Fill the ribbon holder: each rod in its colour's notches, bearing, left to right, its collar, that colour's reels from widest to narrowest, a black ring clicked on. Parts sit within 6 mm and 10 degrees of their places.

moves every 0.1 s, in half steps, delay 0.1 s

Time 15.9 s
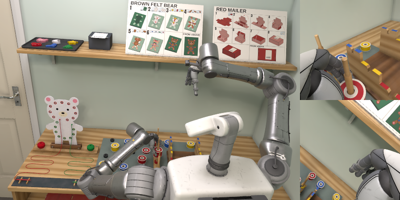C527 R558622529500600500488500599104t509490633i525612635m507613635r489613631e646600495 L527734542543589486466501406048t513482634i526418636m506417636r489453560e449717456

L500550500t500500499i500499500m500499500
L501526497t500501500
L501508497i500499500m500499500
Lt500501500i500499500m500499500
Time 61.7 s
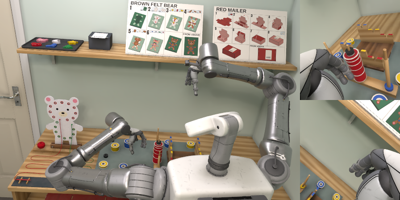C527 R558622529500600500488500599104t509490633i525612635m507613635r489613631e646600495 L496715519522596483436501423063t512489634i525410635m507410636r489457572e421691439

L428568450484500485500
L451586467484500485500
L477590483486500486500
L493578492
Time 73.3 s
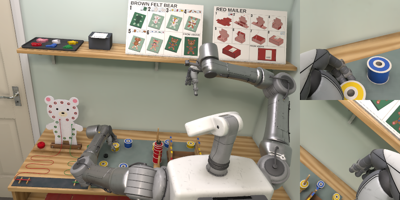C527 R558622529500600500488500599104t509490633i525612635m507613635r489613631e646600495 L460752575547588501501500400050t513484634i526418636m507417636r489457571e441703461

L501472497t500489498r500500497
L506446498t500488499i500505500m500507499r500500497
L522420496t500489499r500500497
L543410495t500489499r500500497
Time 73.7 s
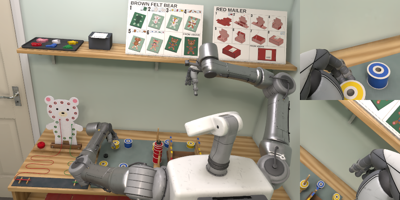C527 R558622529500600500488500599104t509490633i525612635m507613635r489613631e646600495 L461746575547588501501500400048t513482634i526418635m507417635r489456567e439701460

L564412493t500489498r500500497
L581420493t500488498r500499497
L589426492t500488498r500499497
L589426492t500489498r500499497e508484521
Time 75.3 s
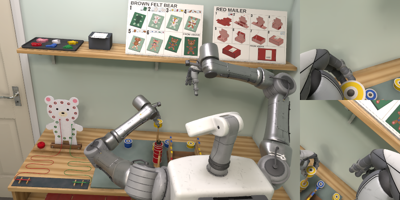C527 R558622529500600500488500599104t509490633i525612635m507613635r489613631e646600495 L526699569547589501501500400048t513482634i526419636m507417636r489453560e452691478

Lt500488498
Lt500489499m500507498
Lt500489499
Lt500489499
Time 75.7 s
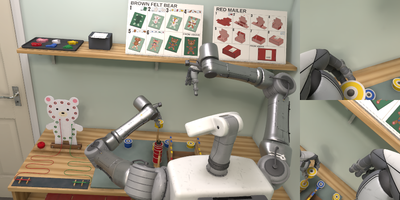C527 R558622529500600500488500599104t509490633i525612635m507613635r489613631e646600495 L526699569547588501501500400048t513482634i526419636m507417635r489453560e453691478

L499498498t500488498
Lt500488498
L499498498t500488498
Lt500488498
Lt500488498
Lt500488498
L501504497t500488498
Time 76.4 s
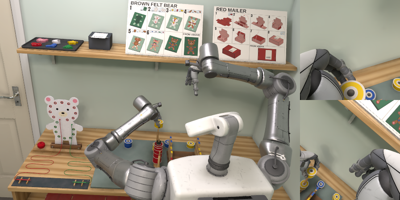C527 R558622529500600500488500599104t509490633i525612635m507613635r489613631e646600495 L526699569547588501501500400048t513482634i526419636m507417635r489453560e453691478

L502516499t500488498
L502530499500502500500t500488499
L502540499t500488499
L501544497t500488499
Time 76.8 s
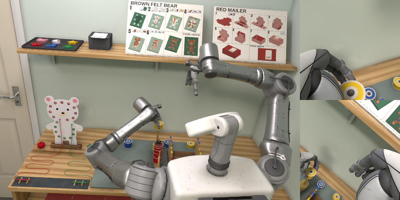C527 R558622529500600500488500599104t509490633i525612635m507613635r489613631e646600495 L526703569547588500501500400048t513482634i526419636m507417635r489453560e453693477

L501546497t500488498
L501554497t500488498
L501564497t500488498
L501576497t500488498
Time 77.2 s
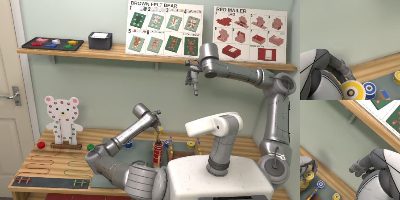C527 R558622529500600500488500599104t509490633i525612635m507613635r489613631e646600495 L526713569547588500500500400048t513482634i526419636m507417635r489453560e453699475

L499578498t500488498
L501572497t500494499i500502499m500503499
L501560497t500500501i500501500m500501500
L501538497t500501500i500499500m500499500
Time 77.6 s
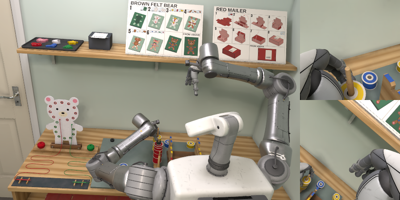C527 R558622529500600500488500599104t509490633i525612635m507613635r489613631e646600495 L526729569547588500500500400049t513483634i526419635m507417635r489453560e455707471

hold
Lt500500499i500498500m500499500
Lt500501500m500499500
Lt499505500i500495500m500495500r500500501
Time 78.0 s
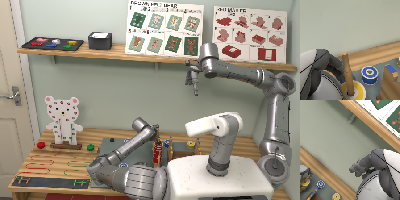C527 R558622529500600500488500599104t509490633i525612635m507613635r489613631e646600495 L526734569547588500500500400052t513484634i526418635m507416635r489453560e456709470

Lt499506500i500492500m500493500r500502505
Lt499503500m500495500r500501505
Lr500501506
Lr500501505
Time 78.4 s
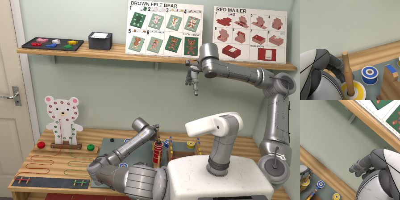C527 R558622529500600500488500599104t509490633i525612635m507613635r489613631e646600495 L526734569547588500500500400064t512489634i526410635m507410635r489455564e456709470

L502478499r500502505e497486508
L502452499e492474514
L501420497r500501502e491460521
L501400497e491450527
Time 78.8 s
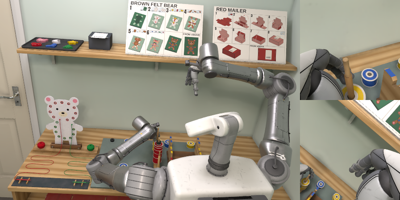C527 R558622529500600500488500599104t509490633i525612635m507613635r489613631e646600495 L526730570547588500500500400064t512489634i526409635m507409635r489456570e455707471

L511392500500500506500
L524400506500500511500
L552440519500500513500
L580492532500500513500
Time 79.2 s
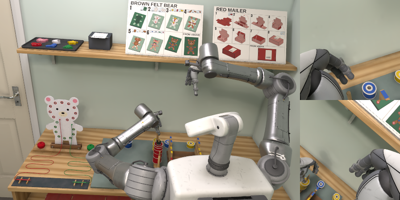C527 R558622529500600500488500599104t509490633i525612635m507613635r489613631e646600495 L528710570544590501500500400064t512489634i526409635m507409635r489457571e455696478

L597534536499500513500
L597548536500500513500
L594552535500500513500
L594552535502498512500
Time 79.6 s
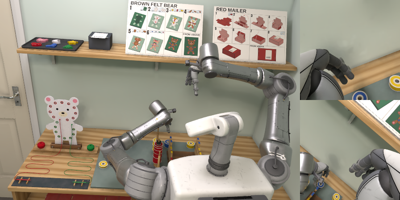C527 R558622529500600500488500599104t509490633i525612635m507613635r489613631e646600495 L545713577535593500500499400064t512489634i526409635m507409635r489457571e471693487

L594554535503498514500
L594554535503500514500e611488527
L594554535502500512500e613482522
L593556536501498508500
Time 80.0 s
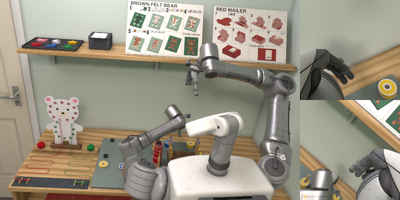C527 R558622529500600500488500599104t509490633i525612635m507613635r489613631e646600495 L564724585527596500500500400064t512489634i526409635m507409635r489457571e492692493

L590558534501498508500
L587560531502500510500
L561558520504500509500e619472492
L528550506e570484493
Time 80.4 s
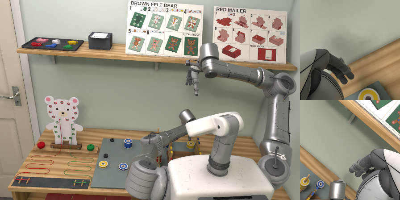C527 R558622529500600500488500599104t509490633i525612635m507613635r489613631e646600495 L583736592520598499501499400064t512489634i526409635m507409635r489457571e519687495

L501530502e530496495
L495512498e518502497
Le510500498
hold
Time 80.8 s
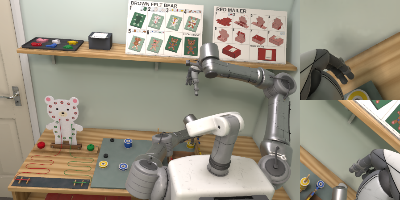C527 R558622529500600500488500599104t509490633i525612635m507613635r489613631e646600495 L586743594518598500501500400064t512489634i526409635m507409635r489457571e527686494

L500498494501500502500
L498498494
hold
hold
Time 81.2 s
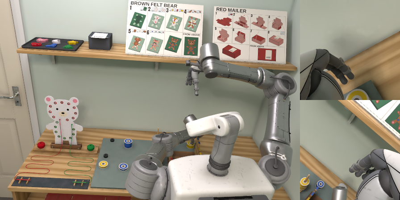C527 R559622529500600500488500599104t509490633i525612635m507613635r489613631e646600495 L586744594517599500501500400064t512489634i526409635m507409635r489457571e527686494

hold
hold
L495496493
hold
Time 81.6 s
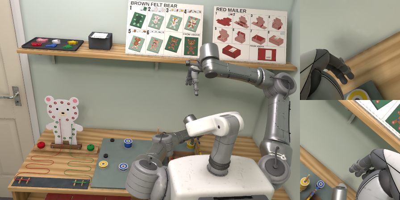C527 R559622529500600500488500599104t509490633i525612635m507613635r489613631e646600495 L586744594517599500501500400064t512489634i526409635m507409635r489457571e527685494

hold
hold
hold
L498518494e514500497
L496538495e523502493
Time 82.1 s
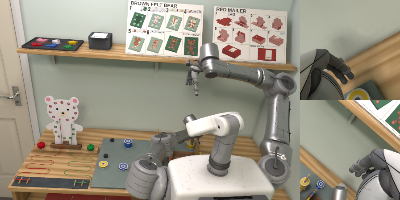C527 R559622529500600500488500599104t509490633i525612635m507613635r489613631e646600495 L586743594517599500501500400064t512489634i526409635m507409635r489457571e526686494

L496546495e530504489
L498540494t500498500i500502500m500502500e534504489
L498524494t501494500i500505500m500505500e529500491
L496508495t501491500i500509500m500509500e519496495
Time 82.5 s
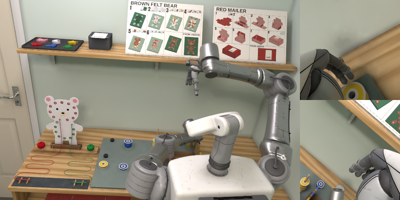C527 R559622529500600500488500599104t509490633i525612635m507613635r489613631e646600495 L586752594517599500501500400063t512489634i526409635m507410635r489457571e530686493

Lt501495500i500505500m500505500e509498496
Lt501496500i500505500m500505500
Lt500498500i499501500m500502500
Lt500494500i499503500m500504499r500500498
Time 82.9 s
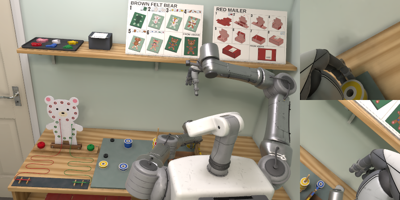C527 R559622529500600500488500599104t509490633i525612635m507613635r489613631e646600495 L586754594517599500501500400050t513483634i526417635m507416636r489457571e532686493

Lt501489498i499504499m500505498r500500497
Lt500489498r500500497
L496496491t501488498i500506499m500507498r500500497
Lt500489499r500500497
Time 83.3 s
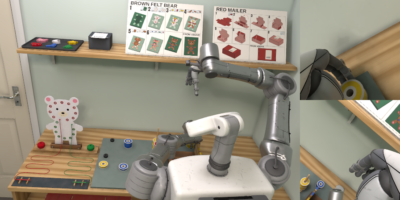C527 R559622529500600500488500599104t509490633i525612635m507613635r489613631e646600495 L586754594517599500501500400048t513481634i525418635m507417635r489457568e532686493

Lt500489499r500500497
Lt500488499m499507499r500499497
Lt500488498r500499497
Lt500488498r500499497
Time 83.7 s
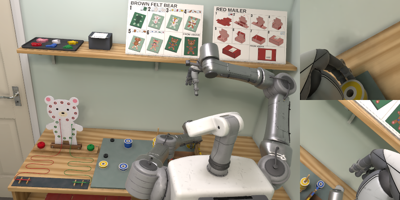C527 R559622529500600500488500599104t509490633i525612635m507613635r489613631e646600495 L586754594517599500501500400048t513482634i526419635m507417635r489456564e530686493

L498480494t500488499
L498456494t500488499r500499498e473472512
L495426493t500488499e456454525
L495400493t500488498r500498499e453442524
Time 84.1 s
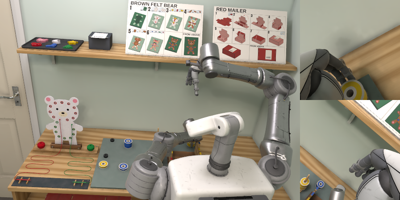C527 R559622529500600500488500599104t509490633i525612635m507613635r489613631e646600495 L586748594517599501501501400048t513482634i526419635m506418635r489455561e527684494

L485390489t500488498e442442522
L463394480t500488498m500506499e420446521
L437406470t500488498e397456515
L418420465t500488498e386474504
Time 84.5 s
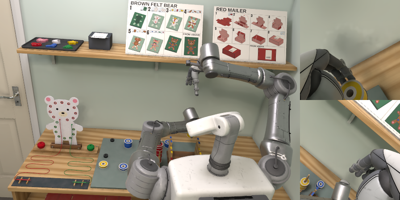C527 R559622529500600500488500599104t509490633i525612635m507613635r489613631e646600495 L581728591517599501501501400048t513482634i526419635m507417635r489453560e513673500

L409430462t500488498e385480494
L406436461t500488498e391476490
L405438459t500488498e396472484
L405438457t500488498e400472478
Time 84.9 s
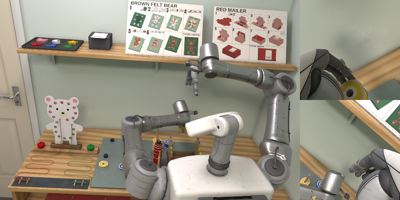C527 R558622529500600500488500599104t509490633i525612635m507613635r489613631e646600495 L563714584517599502501501400048t513482634i526419635m507417636r489453560e489667500

L405440459t499488498e404468472
L403442459t499488498
L403450458t499488498
L398464457t499488498
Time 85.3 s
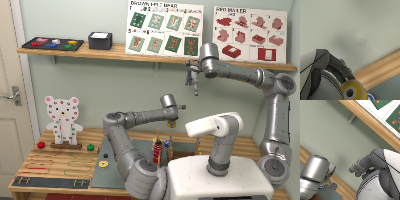C527 R558622529500600500488500599104t509490633i525612635m507613635r489613631e646600495 L544702576517598501501501400048t513482634i526419635m507417636r489453560e468661494

L408484460t499488498
L426500468t499488498e442496464
L455506478t499488498e466500477
L481506490t499488498e485498489
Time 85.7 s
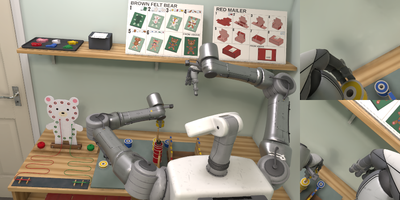C527 R558622529500600500488500599104t509490633i525612635m507613635r489613631e646600495 L527700569517598501501501400048t513482634i526419635m507417636r489453560e451659485

Lt499488498e499504498
Lt499488498
Lt499488498
Lt499488498
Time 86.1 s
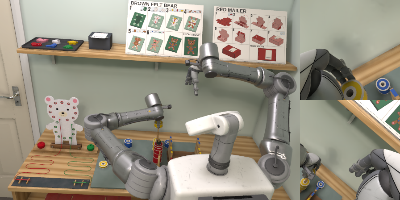C527 R558622529500600500488500599104t509490633i525612635m507613635r489613631e646599495 L526701569517598500501500400048t513482634i526419635m507417636r489453560e449659484

L499498498t499488498
Lt499488498
L503498501t499488498
L503498503t499488498
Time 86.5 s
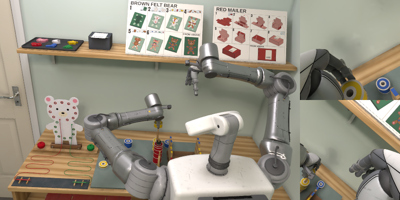C527 R558622529500600500488500599104t509490633i525612635m507613635r489613631e646599496 L526701569517599500501500400048t513482634i526419635m507417636r489453560e449659484

Lt498488498
Lt498488498
Lt498488498
Lt498488498
L501504497t498488498
L504514499501500502500t498488498
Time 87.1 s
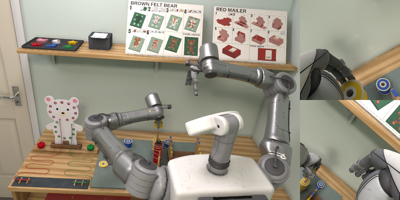C527 R558622529500600500488500599104t509490633i525612635m507613635r489613631e646599496 L526701569517599500501500400048t513482634i526419635m507417636r489453560e450659484

L504528499501502504500t498488498
L504540499t498488498
L501548497t498488498
L501548497t498488498
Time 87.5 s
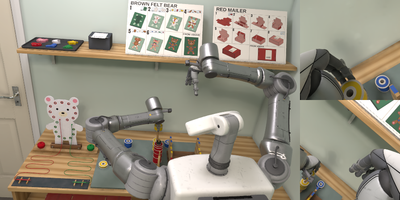C527 R558622529500600500488500599104t509490633i525612635m507613635r489613631e646599496 L527708569516599501500501400048t513482634i526419635m507417636r489453560e450662484

L499554498t498488498m500507498e504528500
L499566498t498488498
L501570497t499493499i500503500m500504499
L501560497t500499500i500501500m500500501
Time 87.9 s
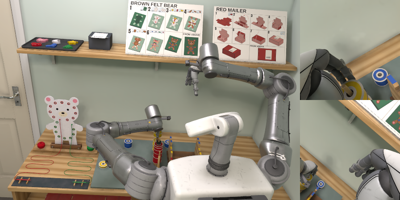C527 R558622529500600500488500599104t509490633i525612635m507613635r489613631e646600495 L526720569515599500500500400048t513482634i526419635m507418635r489453560e451668484

L501540497t500501500i500499500m500499500
L499518498m500499500
Li500499500
L501498497t500501500i500498500m500499500
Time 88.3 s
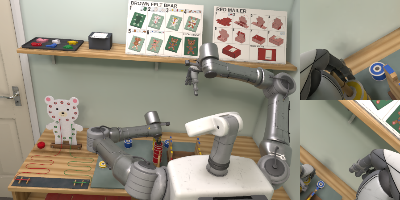C527 R558622529500600500488500599104t509490633i525612635m507613635r489613631e646600495 L526727570516599501500501400051t513484634i526417635m507416636r489453560e451674483

Lt499504500i500496500m500496500
Lt499507500i500493500m500493500r500502505
Lt499504500m500495500
Lr500501506
L501494497r500501506
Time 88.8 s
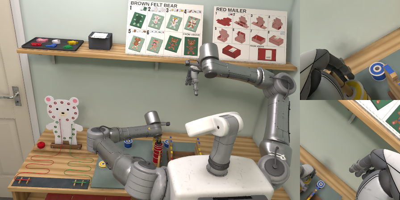C527 R558622529500600500488500599104t509490633i525612635m507613635r489613631e646600495 L526728569516599501500501400063t512489634i526411635m507410636r489455564e451675483

L501476497r500501505
L501452497
L501424497e498456507
L499406498r500500501e499442509
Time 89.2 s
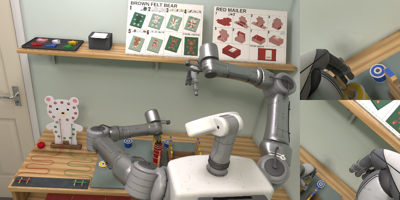C527 R558622529500600500488500599104t509490633i525612635m507613635r489613631e646600495 L527723569516599501500501400064t512489634i526410635m507410636r489456570e451672483

L501398497e502434510
L501402497
L502418499
L501442497
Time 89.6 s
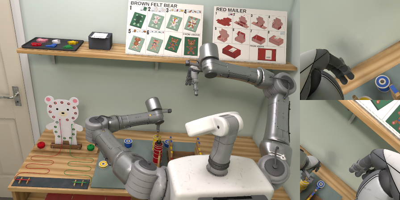C527 R558622529500600500488500599104t509490633i525612635m507613635r489613631e646600495 L526704569516599501500501400064t512489634i526410635m507410636r489456571e450660484

L501470497
hold
hold
L499498498
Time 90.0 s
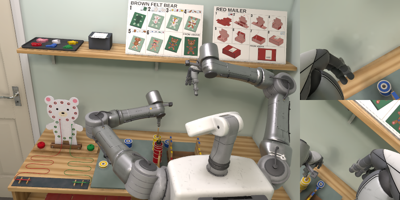C527 R558622529500600500488500599104t509490633i525612635m507613635r489613631e646600495 L527697569516599501500501400064t512489634i526410635m507410636r489456571e450656485

B500501501
B504508510
B509520527
B515534545
B519544558
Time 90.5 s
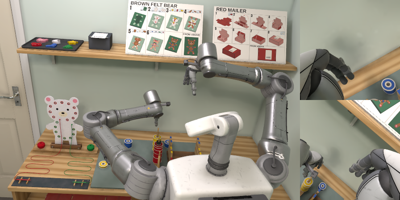C527 R553621529499600500485500599104t509490633i525612635m507613635r489613631e639600499 L519696569515599501503501400064t512489634i526410635m507410636r489456571e444656482

B521548563
B520547562
B517539552
L517490494 B512527536
